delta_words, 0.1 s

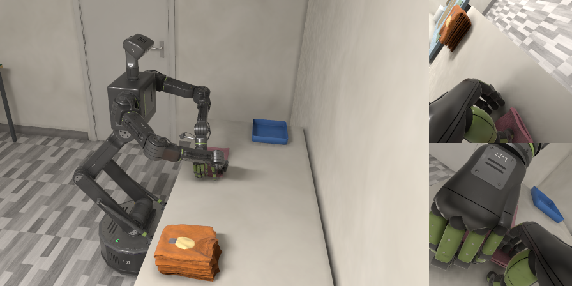R 48 1028 1580, -1 99 15, 18 -15 97, 41, tips 16 19 124, 21 75 125, 4 76 125, -13 73 122, -28 75 109. L -36 1028 1597, 16 99 6, 16 -9 98, 42, tips 15 -19 124, 21 -75 125, 4 -77 125, -13 -73 121, -28 -75 109. Base. Camera 1827, 2 47 88, 100 -4 0

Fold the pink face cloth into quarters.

R down 2 away 2 tipaway 0 close 24t501519496i499490499m500494499r500497500l500499500 L right 1 down 4 away 3 tipaway 1 close 24t501481496i500511498m500506499r500503500l500501500 B500500500
